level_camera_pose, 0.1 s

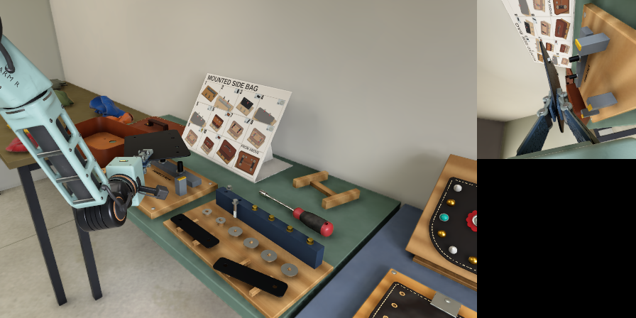R -236 347 769, 2 5 100, 3 100 -5, 3. Base. Camera 477, 1 41 91, 100 -2 0
R441587442502505600503600495003 B500500500

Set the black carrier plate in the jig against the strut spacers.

R444585442488501599503600499000
